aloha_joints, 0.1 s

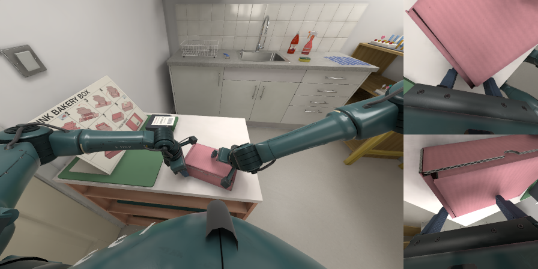R joints 101 23 -128 119 -140 58 -52, 452 -62 78, 55 13 -82, 10 97 22, 110. L joints 72 43 -96 111 -114 64 4, 425 114 29, 15 -20 -97, -92 -38 -6, 53. Torso joints 401. Base. Head 6 43. Camera 111 8 533, 72 7 -69, 10 -100 0
[1.256, 0.746, -1.672, 1.929, -1.984, 1.125, 0.072, 0.48, 1.760, 0.409, -2.231, 2.082, -2.435, 1.013, -0.914, 1.00, 0.401, 0.000, 0.000, 0.000, 0.100, 0.758]

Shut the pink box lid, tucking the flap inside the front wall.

[1.285, 0.710, -1.652, 1.868, -1.861, 1.178, 0.009, 0.47, 1.789, 0.430, -2.223, 2.044, -2.313, 0.917, -1.004, 1.00, 0.401, 0.000, 0.000, 0.000, 0.099, 0.757]
